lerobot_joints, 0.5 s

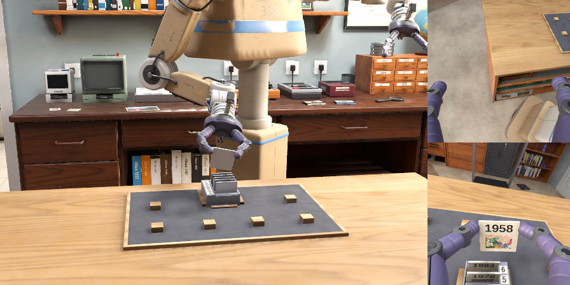R joints -33 9 -15 115 67 -13 87, 256 -488 973, 60 -75 -29, -73 -66 18, 46, tips 0 -31 146, 0 31 146. L joints 86 64 -86 121 -44 -2 -172, 429 188 1152, 40 -61 -68, -78 -62 10, 126, tips 0 75 146, 0 -74 147. Torso joints 651. Base. Camera 879 -1303 1256, -60 76 -25, 78 62 0
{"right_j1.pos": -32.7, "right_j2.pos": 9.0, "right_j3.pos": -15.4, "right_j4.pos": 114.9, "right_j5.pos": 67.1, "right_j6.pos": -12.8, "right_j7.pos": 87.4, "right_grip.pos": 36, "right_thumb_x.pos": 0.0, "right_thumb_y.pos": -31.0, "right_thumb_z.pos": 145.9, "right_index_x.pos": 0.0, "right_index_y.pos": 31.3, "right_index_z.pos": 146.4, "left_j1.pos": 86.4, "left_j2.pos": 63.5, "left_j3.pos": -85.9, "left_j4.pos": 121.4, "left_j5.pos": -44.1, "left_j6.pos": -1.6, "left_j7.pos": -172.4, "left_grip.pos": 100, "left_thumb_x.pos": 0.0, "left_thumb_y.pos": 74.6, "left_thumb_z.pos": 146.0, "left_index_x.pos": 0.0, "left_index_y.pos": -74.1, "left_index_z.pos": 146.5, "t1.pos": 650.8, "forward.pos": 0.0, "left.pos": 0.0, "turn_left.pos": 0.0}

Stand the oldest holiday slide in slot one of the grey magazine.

{"right_j1.pos": -40.3, "right_j2.pos": 2.1, "right_j3.pos": -20.4, "right_j4.pos": 94.7, "right_j5.pos": 66.5, "right_j6.pos": 19.0, "right_j7.pos": 115.7, "right_grip.pos": 24, "right_thumb_x.pos": 0.0, "right_thumb_y.pos": -25.5, "right_thumb_z.pos": 144.6, "right_index_x.pos": 0.0, "right_index_y.pos": 23.8, "right_index_z.pos": 144.8, "left_j1.pos": 86.3, "left_j2.pos": 63.3, "left_j3.pos": -86.0, "left_j4.pos": 121.1, "left_j5.pos": -44.1, "left_j6.pos": -1.5, "left_j7.pos": -172.5, "left_grip.pos": 100, "left_thumb_x.pos": 0.0, "left_thumb_y.pos": 74.6, "left_thumb_z.pos": 146.0, "left_index_x.pos": 0.0, "left_index_y.pos": -74.1, "left_index_z.pos": 146.5, "t1.pos": 650.7, "forward.pos": 0.0, "left.pos": 0.0, "turn_left.pos": 0.0}
